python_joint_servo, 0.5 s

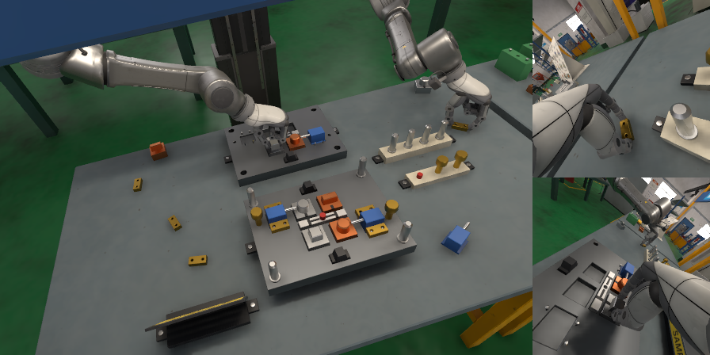R joints 56 47 -100 118 42 -27 13, 433 -33 56, -1 3 -100, 5 100 3, 8, tips 16 32 134, 18 65 136, 7 49 68, -11 46 60. L joints 0 36 -19 99 -4 -77 80, 515 491 17, 2 3 -100, -59 -81 -4, 21, tips 14 -21 134, 21 -70 135, 7 -47 76, -11 -44 68. Torso joints 871. Base. Camera 1077 -161 643, -67 9 -74, 26 96 -11
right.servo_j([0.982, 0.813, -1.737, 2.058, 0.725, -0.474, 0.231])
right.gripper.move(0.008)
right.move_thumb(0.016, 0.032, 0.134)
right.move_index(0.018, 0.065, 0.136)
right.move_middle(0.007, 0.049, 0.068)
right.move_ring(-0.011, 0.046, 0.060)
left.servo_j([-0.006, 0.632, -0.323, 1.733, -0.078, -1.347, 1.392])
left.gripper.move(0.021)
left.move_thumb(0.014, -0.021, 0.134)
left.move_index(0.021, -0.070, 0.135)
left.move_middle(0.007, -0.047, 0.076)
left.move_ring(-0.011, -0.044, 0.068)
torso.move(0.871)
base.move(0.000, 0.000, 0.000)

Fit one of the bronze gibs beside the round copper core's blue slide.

right.servo_j([0.981, 0.813, -1.737, 2.059, 0.726, -0.475, 0.232])
right.gripper.move(0.011)
right.move_thumb(0.015, 0.030, 0.133)
right.move_index(0.017, 0.067, 0.136)
right.move_middle(0.007, 0.048, 0.068)
left.servo_j([-0.063, 0.719, -0.372, 1.934, -0.008, -1.309, 1.252])
left.gripper.move(0.006)
left.move_thumb(0.018, -0.056, 0.124)
left.move_index(0.022, -0.038, 0.121)
left.move_middle(0.007, -0.047, 0.071)
left.move_ring(-0.011, -0.045, 0.063)
